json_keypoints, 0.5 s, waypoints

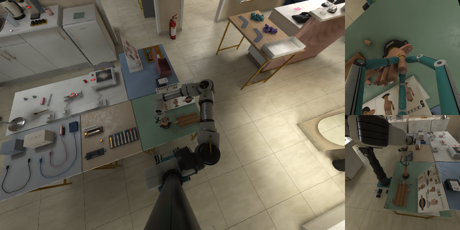R 449 -59 178, 3 1 -100, 91 41 3, 15, tips 0 -15 198, 12 6 199, -12 6 200. Base. Camera 32 -27 1234, 37 -13 -92, -34 -94 0
{"arm": {"points": [445.2, -60.5, 298.4, 432.9, -66.4, 177.8, 465.2, -52.0, 179.0], "thumb": [0.0, -14.8, 198.1], "index": [12.1, 6.5, 199.4], "middle": [-12.2, 6.4, 199.6]}, "base": [0.0, 0.0, 0.000]}

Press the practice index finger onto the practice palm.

{"arm": {"points": [444.9, -60.7, 297.0, 426.2, -69.5, 176.2, 471.2, -49.4, 177.9], "thumb": [0.0, -21.6, 199.4], "index": [17.9, 10.0, 199.4], "middle": [-17.9, 9.9, 199.6]}, "base": [-0.1, 0.0, 0.000]}
